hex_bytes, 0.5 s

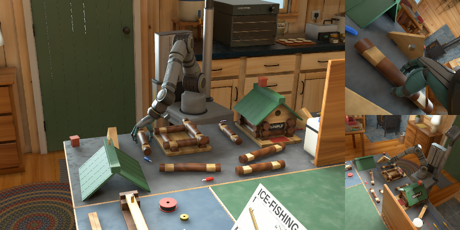R -126 753 1672, 0 100 0, -98 0 -20, 47, tips 13 10 104, 18 69 105, 3 69 105. Base. Camera 1573, 0 35 94, 100 0 0

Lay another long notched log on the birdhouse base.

8077F57F78008007E399D7FF869801800796800800798800800800800
